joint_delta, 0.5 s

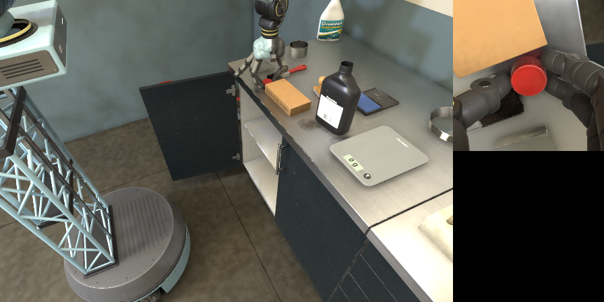R joints 12 65 19 84 -29 37 -137, 801 8 904, -3 1 -100, -92 38 3, 35, tips 0 -31 176, 30 21 178, 0 28 178, -30 121 160. Torso joints 725. Camera 336 -832 1505, 21 66 -72, 92 -38 -8

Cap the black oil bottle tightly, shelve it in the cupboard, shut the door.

R500501500499500501500494t500505499i500496499m500495499r500501498
